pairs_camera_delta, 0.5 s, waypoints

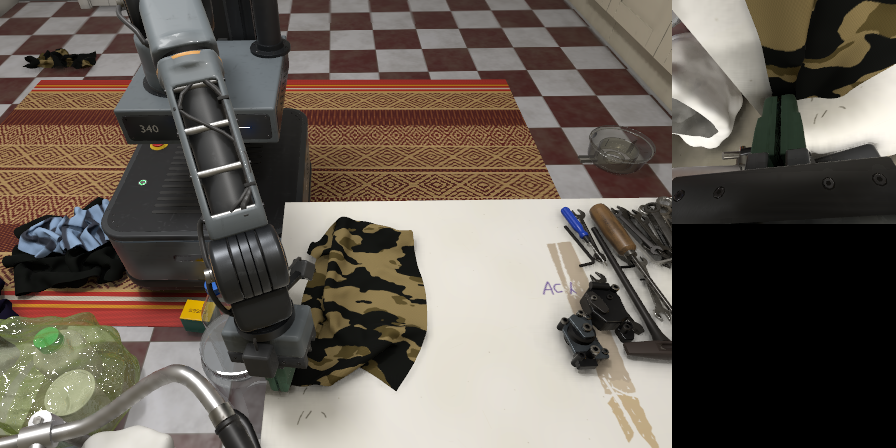R -70 193 584, 12 81 58, 98 2 -22, 2. Camera 983, -1 -69 -73

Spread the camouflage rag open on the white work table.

position x=+1 y=+2 z=+3 rotation rx=-0.3 ry=-0.3 rz=-0.5 grip=+22
